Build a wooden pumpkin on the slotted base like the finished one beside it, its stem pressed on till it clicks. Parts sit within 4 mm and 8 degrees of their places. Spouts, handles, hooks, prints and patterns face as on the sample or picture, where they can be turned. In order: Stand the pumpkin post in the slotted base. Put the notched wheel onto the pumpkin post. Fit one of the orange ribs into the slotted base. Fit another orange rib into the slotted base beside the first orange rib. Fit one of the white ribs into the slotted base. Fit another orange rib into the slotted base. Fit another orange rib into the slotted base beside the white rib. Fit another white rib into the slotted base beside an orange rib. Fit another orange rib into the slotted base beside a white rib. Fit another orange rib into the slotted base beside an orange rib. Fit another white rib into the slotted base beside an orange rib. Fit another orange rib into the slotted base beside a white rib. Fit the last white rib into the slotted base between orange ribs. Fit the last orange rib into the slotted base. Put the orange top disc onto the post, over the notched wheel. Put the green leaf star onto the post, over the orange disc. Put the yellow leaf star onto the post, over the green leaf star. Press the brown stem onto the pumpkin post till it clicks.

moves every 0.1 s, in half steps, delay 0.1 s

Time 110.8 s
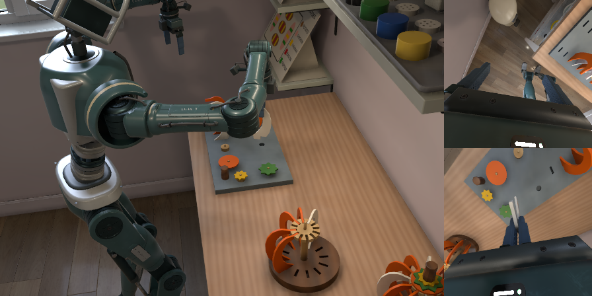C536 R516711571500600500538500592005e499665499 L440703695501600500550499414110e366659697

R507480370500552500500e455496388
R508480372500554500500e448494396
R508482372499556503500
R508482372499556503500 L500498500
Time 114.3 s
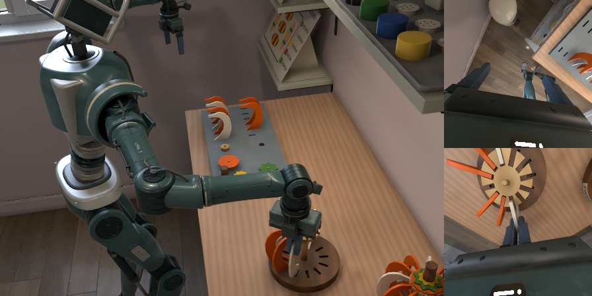C536 R527731454499600499588500453005e454671448 L440703695501600500550499414110e366658697

R501512502
R500514500
R500512500
R500510500
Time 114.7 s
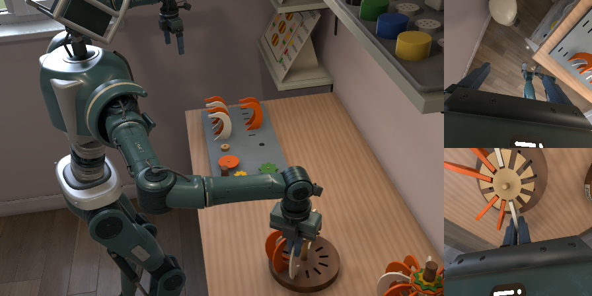C536 R528733455499600500588500453005e454671449 L440703695501600500550499414110e366658697

R500510500
R500508500
hold
hold
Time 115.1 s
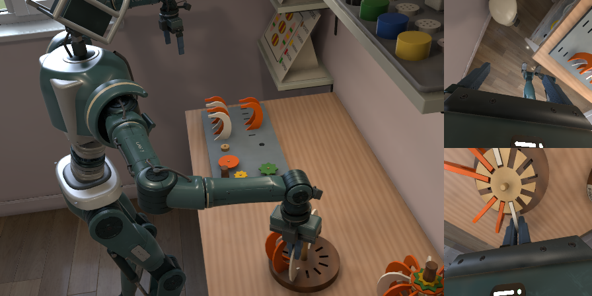C536 R527735455499600500588500453005e454671449 L440703695501600500550499414110e366658697

R500500500500500500515
hold
hold
hold
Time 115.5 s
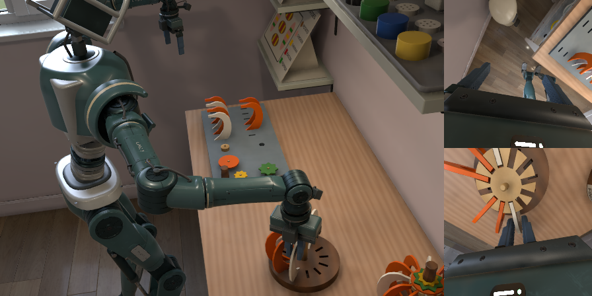C536 R527735455499600500588500453020e454671449 L440703695501600500550499414110e366658697

R500490500
R500470500
R500440504500498500507e496506500
R498410510500496500500e500506500
